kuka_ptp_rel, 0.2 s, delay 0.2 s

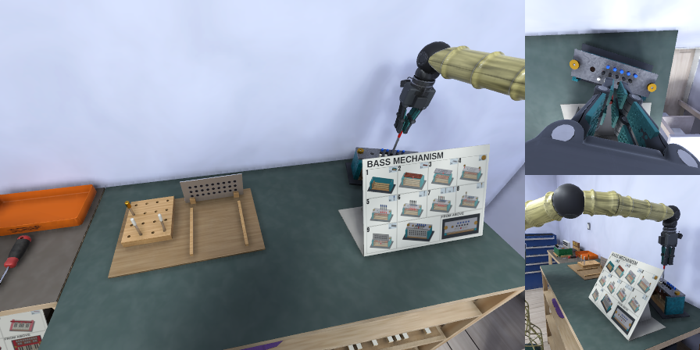R joints 115 52 56 66 -70 -82 21, 877 -577 243, 4 2 -100, -23 -97 -3, 9. Torso joints 686. Base. Head -5 41. Camera 134 -9 694, 75 -7 -65, -9 -100 0

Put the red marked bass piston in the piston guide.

PTP_REL {A1 -1.35, A2 0.26, A3 -0.19, A4 0.46, A5 -0.28, A6 1.65, A7 0.15}
GRIP(8.2)
